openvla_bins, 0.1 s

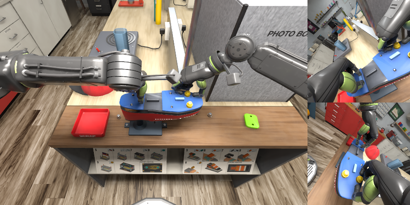R 121 -25 550, -1 64 77, -98 -17 13, 18, tips 17 23 106, 17 70 107, 6 43 74, -10 40 66, -21 39 60. L -42 -18 515, 0 62 78, 0 78 -62, 4, tips 15 -33 124, 17 -60 126, 6 -44 72, -10 -40 64, -21 -39 57. Base. Head 0 50. Camera 1391, 0 -64 -77

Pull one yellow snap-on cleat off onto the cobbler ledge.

128 128 128 128 128 128 49 128 128 128 128 128 128 128 128 128 128 128 128 128 128 128 128 127 126 128 128 128 0 128 128 128 128 128 128 128 128 127 128 128 127 128 128 128 128 128 128 128 128
